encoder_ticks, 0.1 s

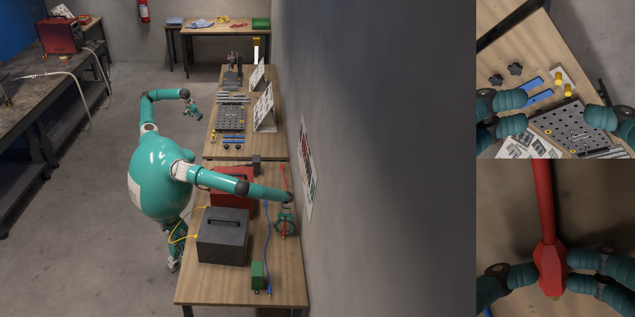R joints 67 77 -93 54 99 -70 40, 391 -662 8, -22 -21 -95, 66 -75 1, 20, tips 0 -21 129, 12 16 130, -12 16 131. L joints 94 89 -57 123 96 -95 -18, 411 303 337, 33 10 -94, -27 96 1, 43, tips 0 31 130, 12 -29 131, -12 -29 131. Torso joints 483. Base. Camera -603 -1566 1565, 47 64 -60, 80 -60 -1
2806,2928,989,2657,3179,1255,2497,20,0,-21,129,12,16,130,-12,16,131,3113,3065,1404,3447,3142,962,1842,43,0,31,130,12,-29,131,-12,-29,131,483,0,0,2048

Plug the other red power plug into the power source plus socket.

2806,2928,989,2656,3179,1255,2497,4,0,1,116,12,-1,121,-12,-2,120,3113,3064,1404,3447,3142,961,1843,44,0,31,129,12,-30,130,-12,-30,131,483,0,0,2048
